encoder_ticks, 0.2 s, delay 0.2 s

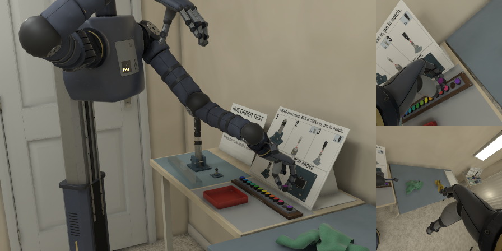R joints 115 67 -72 118 -91 98 -130, 449 -285 604, 0 0 -100, 100 0 0, 96, tips 15 -12 123, 21 106 124, 4 106 125, -13 107 122, -28 104 102. L joints 40 -3 -45 52 -14 -81 86, 632 84 92, 2 3 -100, -71 -71 -3, 12, tips 15 -36 123, 24 -63 125, 7 -62 125, -10 -43 56, -22 -42 51. Torso joints 921. Base. Camera 944 -1421 705, -38 89 -25, 92 39 -4
3353,2812,1226,3390,1010,3162,568,96,15,-12,123,21,106,124,4,106,125,-13,107,122,-28,104,102,2502,2012,1534,2642,1890,1125,3032,12,15,-36,123,24,-63,125,7,-62,125,-10,-43,56,-22,-42,51,921,0,0,2048

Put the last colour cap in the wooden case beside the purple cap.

3352,2814,1226,3391,1010,3161,568,96,15,-12,123,21,106,124,4,106,125,-13,107,122,-28,104,102,2548,1977,1426,2461,1958,1228,3142,0,18,-59,113,21,-48,120,6,-50,120,-10,-44,55,-21,-41,52,922,0,0,2048
